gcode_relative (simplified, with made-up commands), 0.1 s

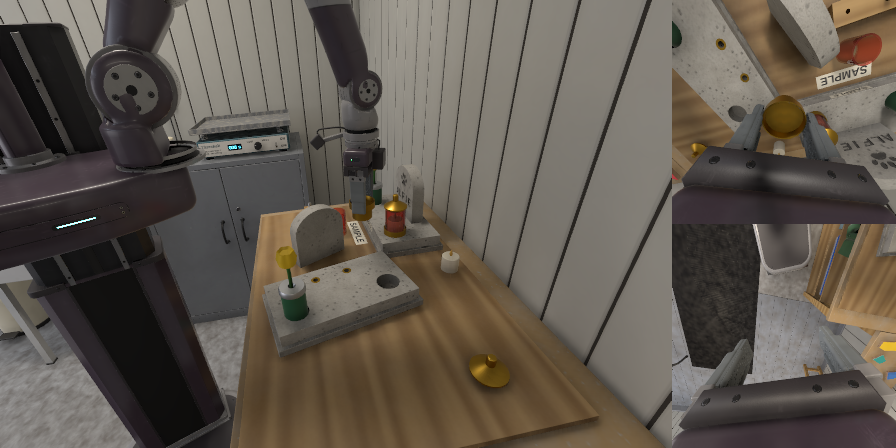R 345 -56 348, 0 0 -100, 0 100 0, 94. L 123 542 175, -1 0 -100, -67 75 0, 55. Base. Camera 635 205 460, -78 41 -48, 50 87 -7

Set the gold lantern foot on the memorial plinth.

T2 G91 G1 X20.4 Y-3.8 Z-8.9 A0.2 B0.0 C0.3 S49.4
